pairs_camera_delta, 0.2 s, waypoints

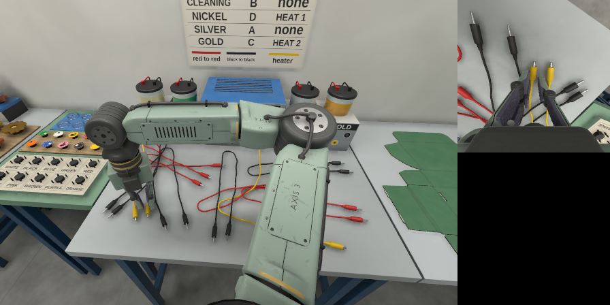R -224 132 566, 0 75 66, -93 25 -28, 15. Base. Camera 1300, 0 -75 -66

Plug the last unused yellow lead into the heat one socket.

position x=-3 y=+1 z=-1 rotation rx=-0.7 ry=+0.1 rz=-0.1 | base forward=+0 left=+0 turn_left=+0.0
